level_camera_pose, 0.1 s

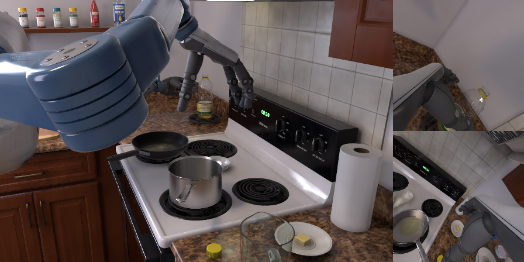R 42 240 910, 0 100 0, 93 0 36, 136, tips 21 -16 175, 30 148 177, 6 149 178, -18 150 173, -40 147 146. L -10 431 1951, 97 23 -7, -7 0 -100, 120, tips 21 4 177, 30 -137 178, 6 -137 178, -18 -138 173, -39 -133 152. Camera 615, 0 33 94, 100 0 0
R510560478500600500593500536136t500500500i500500500m500500500r500500500l500500500 L497608738597523493493500400120t500500500i500500500m500500500r500500500l500500500

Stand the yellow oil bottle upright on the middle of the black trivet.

L490605738597523492492500400120t500501500l499495498
